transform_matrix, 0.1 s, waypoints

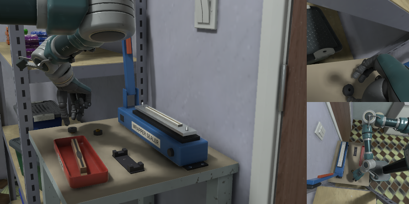R 457 131 44, -1 0 -100, 77 63 -1, 36, tips 15 21 124, 24 72 125, 6 72 126, -10 40 66, -22 39 59. Base. Camera 117 -815 350, 53 81 -26, 84 -55 -1
matrix: -0.635 0.773 -0.007 0.457 0.773 0.635 -0.004 0.131 0.002 -0.008 -1.000 0.044; gripper: 0.036; thumb: 0.015 0.021 0.124; index: 0.024 0.072 0.125; middle: 0.006 0.072 0.126; ring: -0.010 0.040 0.066; little: -0.022 0.039 0.059
base: 0.000 0.000 0.000

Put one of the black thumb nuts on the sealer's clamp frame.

matrix: -0.638 0.770 -0.009 0.457 0.770 0.638 -0.001 0.131 0.005 -0.007 -1.000 0.043; index: 0.024 0.073 0.125; little: -0.021 0.039 0.060
